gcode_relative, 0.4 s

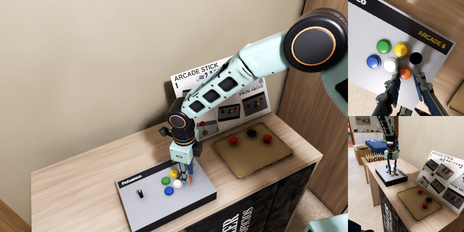R 380 396 89, 0 0 -100, 84 -54 0, 30. Base. Camera -114 461 817, 74 -6 -67, -17 -98 -10

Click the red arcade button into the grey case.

G91 G1 X17.4 Y-46.7 Z19.0 A-0.3 B0.1 C-7.0 S29.8
